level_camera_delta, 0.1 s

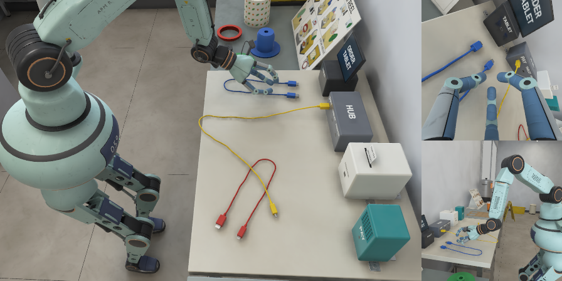R 160 758 850, 85 49 -18, 6 -43 -90, 24, tips 0 -20 147, 17 10 147, -18 10 147. Base. Camera 812, -4 78 63, 100 5 0

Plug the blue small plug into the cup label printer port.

R516504499500500500501t500500500i500500500m500500500 B500500500
